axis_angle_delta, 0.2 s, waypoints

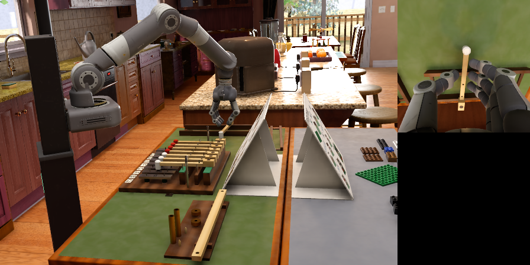R 687 122 82, -5 3 -100, -80 60 6, 20, tips 0 -23 176, 30 20 178, 0 20 178, -30 20 178. Base. Camera -164 -1785 627, 34 90 -27, 93 -37 -6

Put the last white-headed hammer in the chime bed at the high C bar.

position: 0.0 0.7 -2.0; rotation: 0.00 0.00 -1.00 1.9; gripper: 2.0; thumb: 0.0 0.0 0.0; index: 0.0 -0.1 0.0; middle: 0.0 0.0 0.0; ring: 0.0 0.0 0.0
base: 0.0 0.0 0.0
